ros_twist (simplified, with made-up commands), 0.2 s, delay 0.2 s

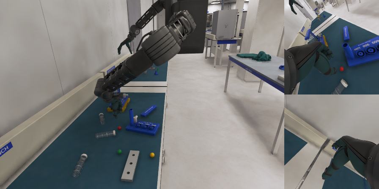R 505 -427 327, 0 0 -100, 100 0 0, 96, tips 15 -12 123, 21 106 124, 4 106 125, -13 107 122. L 382 330 103, 0 0 -100, 0 100 0, 39, tips 15 -22 124, 23 -76 125, 6 -76 125, -10 -40 65. Base. Camera 98 1121 555, 16 -91 -38, -99 -15 -5

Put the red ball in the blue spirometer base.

right_twist: {linear: {x: 0.000, y: 0.000, z: 0.000}, angular: {x: 0.00, y: 0.00, z: 0.00}}
right_gripper: {position: 0.096}
right_thumb: {thumb_x: 0.000, thumb_y: 0.000, thumb_z: 0.000}
right_index: {index_x: 0.000, index_y: 0.000, index_z: 0.000}
right_middle: {middle_x: 0.000, middle_y: 0.000, middle_z: 0.000}
right_ring: {ring_x: 0.000, ring_y: 0.000, ring_z: 0.000}
left_twist: {linear: {x: 0.001, y: -0.001, z: -0.067}, angular: {x: 0.03, y: -0.02, z: 0.21}}
left_gripper: {position: 0.051}
left_thumb: {thumb_x: 0.000, thumb_y: 0.000, thumb_z: 0.000}
left_index: {index_x: 0.000, index_y: 0.000, index_z: 0.000}
left_middle: {middle_x: 0.000, middle_y: 0.000, middle_z: 0.000}
left_ring: {ring_x: 0.000, ring_y: 0.000, ring_z: 0.000}
cmd_vel: {linear: {x: 0.000, y: 0.000}, angular: {z: 0.00}}
